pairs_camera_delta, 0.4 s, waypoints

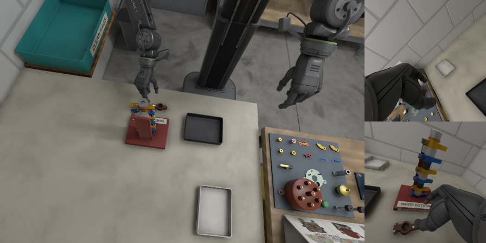R -118 -101 739, 21 61 76, -51 73 -45, 26, tips 13 13 104, 12 66 105, 5 37 62, -8 34 55, -18 33 50. L 254 -64 481, -11 39 91, 11 -91 40, 26, tips 12 -13 105, 13 -65 105, 5 -37 62, -9 -34 56, -18 -33 50. Base. Camera 748, 11 -39 -91

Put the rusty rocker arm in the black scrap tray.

R: position x=-5 y=+11 z=+51 rotation rx=+8.5 ry=-9.4 rz=-6.5 grip=-1 thumb thumb_x=+0 thumb_y=+0 thumb_z=+0 index index_x=+0 index_y=+0 index_z=+0 middle middle_x=+0 middle_y=+0 middle_z=+0 little little_x=+0 little_y=+0 little_z=-1 | L: position x=+0 y=+0 z=+0 thumb thumb_x=+0 thumb_y=+0 thumb_z=+0 index index_x=+0 index_y=+0 index_z=+0 middle middle_x=+0 middle_y=+0 middle_z=-1 ring ring_x=+0 ring_y=+0 ring_z=-1 little little_x=+0 little_y=+0 little_z=+0 | base forward=+0 left=+0 turn_left=+0.0
